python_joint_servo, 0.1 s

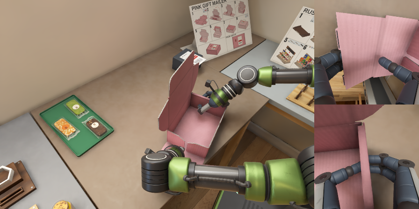R joints -11 -13 86 52 -41 53, 484 -103 19, 65 -2 -76, 2 -100 5, 4, tips 0 -12 125, 12 9 129, -12 9 129. L joints 20 0 77 49 -95 69, 429 230 14, 1 -20 -98, 4 -98 20, 46, tips 0 32 130, 12 -31 131, -12 -31 131. Torso joints 783. Base. Camera 302 547 692, 36 -59 -72, -85 -53 1
right.servo_j([-0.197, -0.233, 1.499, 0.903, -0.719, 0.931])
right.gripper.move(0.004)
right.move_thumb(0.000, -0.012, 0.125)
right.move_index(0.012, 0.009, 0.129)
right.move_middle(-0.012, 0.009, 0.129)
left.servo_j([0.346, 0.004, 1.346, 0.853, -1.662, 1.211])
left.gripper.move(0.046)
left.move_thumb(0.000, 0.032, 0.130)
left.move_index(0.012, -0.031, 0.131)
left.move_middle(-0.012, -0.031, 0.131)
torso.move(0.783)
base.move(0.000, 0.000, 0.000)

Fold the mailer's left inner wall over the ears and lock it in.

right.servo_j([-0.201, -0.236, 1.484, 0.931, -0.691, 0.891])
right.gripper.move(0.000)
right.move_thumb(0.000, -0.002, 0.120)
right.move_index(0.012, -0.001, 0.123)
right.move_middle(-0.012, -0.002, 0.124)
left.servo_j([0.309, -0.054, 1.521, 0.879, -1.692, 1.307])
left.move_thumb(0.000, 0.032, 0.129)
